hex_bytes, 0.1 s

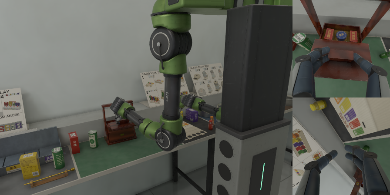R 185 498 1393, -37 71 60, -10 61 -78, 18, tips 0 -18 146, 12 17 147, -12 17 147. L -161 479 1186, -30 68 67, 91 0 41, 54, tips 0 35 145, 12 -36 147, -12 -36 147. Base. Camera 664, -1 27 96, 100 4 0

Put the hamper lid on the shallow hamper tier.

800800800800800800DBB800800800800800800800800800800800800800800800AFD800800800800800800800800800800800800
